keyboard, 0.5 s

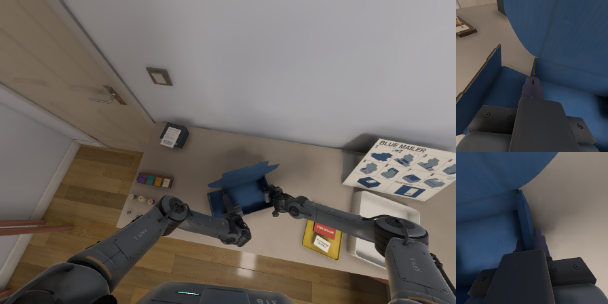R 213 950 151, -11 89 43, 97 0 25, 15. L -11 912 96, -33 48 81, 92 0 38, 2. Base. Head 5 69. Camera 1841, 0 93 36, 100 0 0

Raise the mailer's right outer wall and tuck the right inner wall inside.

R> f2 x2 L> x2
